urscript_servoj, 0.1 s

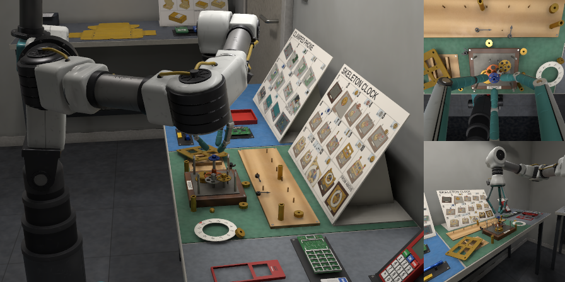R joints 100 48 -82 116 -83 99 13, 433 -132 129, 0 0 -100, -56 -83 0, 28, tips 0 -21 200, 18 10 200, -17 10 200. Torso joints 259. Camera 180 -1413 683, 17 91 -38, 98 -19 -1
servoj([1.7489, 0.8406, -1.4249, 2.0324, -1.4559, 1.7248, 0.2236])
rq_move(214)
set_thumb([0.000, -0.021, 0.200])
set_index([0.018, 0.010, 0.200])
set_middle([-0.017, 0.010, 0.200])
set_torso([0.259])

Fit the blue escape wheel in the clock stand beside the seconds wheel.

servoj([1.7491, 0.8377, -1.4250, 2.0336, -1.4541, 1.7254, 0.2267])
set_index([0.018, 0.010, 0.199])
set_middle([-0.017, 0.010, 0.199])
